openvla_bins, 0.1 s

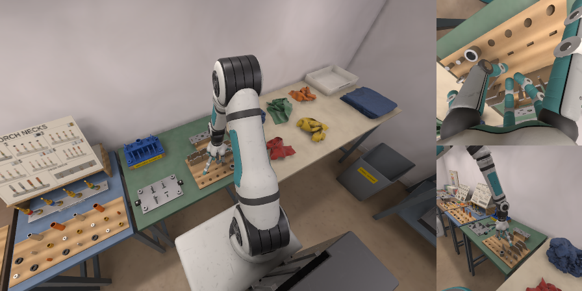R -8 77 999, -1 62 78, -63 -61 48, 18, tips 0 -17 146, 113 -37 129, 10 14 147, -10 14 147, -113 -37 129. Base. Camera 1733, 0 -62 -79

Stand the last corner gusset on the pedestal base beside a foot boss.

134 127 130 129 135 136 30 128 128 128 128 128 128 128 128 128 128 128 128 128 128 128 128 128 128
